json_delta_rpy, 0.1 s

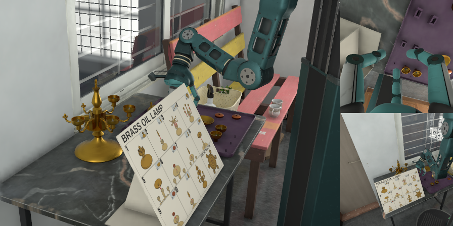R 321 -175 137, -3 6 -100, -67 -74 -2, 52, tips 0 -34 152, 29 17 152, -30 17 153. Base. Camera 594 1164 718, -16 -90 -40, -99 17 3

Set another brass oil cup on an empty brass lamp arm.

{"arm": {"position": {"x": -25.0, "y": -2.5, "z": -12.5}, "rotation": {"roll": -0.2, "pitch": -0.7, "yaw": -1.5}}}
